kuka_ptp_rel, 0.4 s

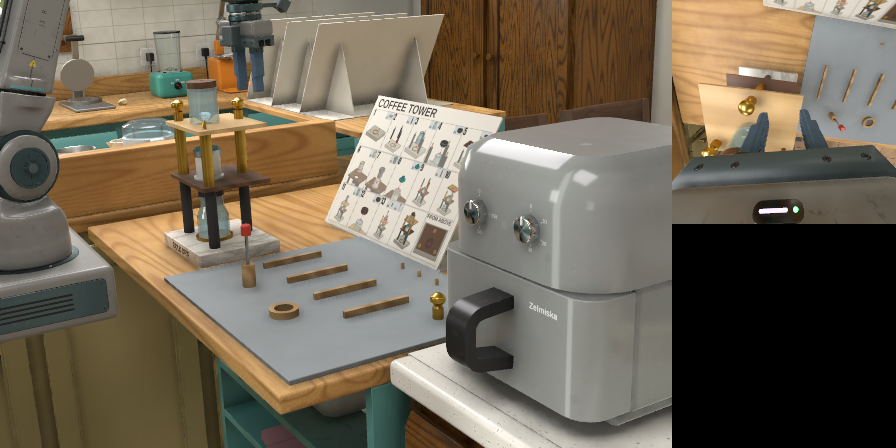R joints -16 13 -6 94 2 72 -3, 522 96 1221, 1 1 -100, 23 -97 0, 39. Torso joints 599. Base. Camera -154 -1482 1422, 46 85 -27, 87 -48 -5

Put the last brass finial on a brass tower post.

PTP_REL {A1 8.89, A2 2.89, A3 -5.13, A4 4.13, A5 2.01, A6 -6.64, A7 -4.27}
